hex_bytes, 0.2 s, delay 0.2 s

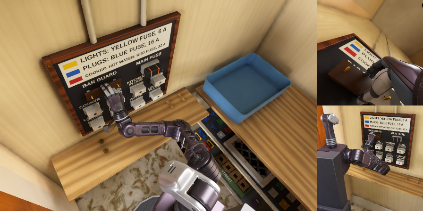R -169 694 534, -58 -10 81, 11 -99 -5, 43, tips 12 -6 104, 20 49 106, 5 51 105, -9 36 47, -18 35 43. Base. Camera 1906, 7 83 55, 100 -8 0

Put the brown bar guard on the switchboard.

7F48027FF8008008006807F57827E580985080E80484F810800800800800800800800800800
